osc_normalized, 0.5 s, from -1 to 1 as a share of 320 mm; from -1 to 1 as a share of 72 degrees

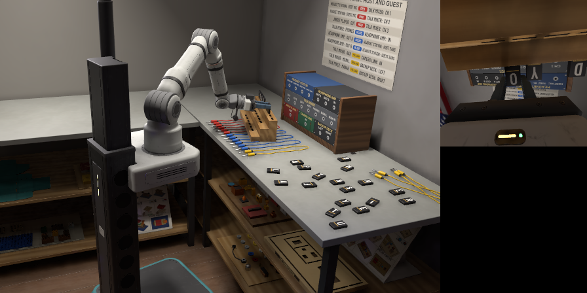R 736 166 145, 85 -51 -12, 52 86 0, 31. Base. Camera -742 -1425 796, 56 74 -38, 81 -59 3

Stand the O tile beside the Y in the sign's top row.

[0.000, -0.002, -0.031, 0.000, 0.000, 0.000, 0.61, 0.000, 0.000, 0.000]
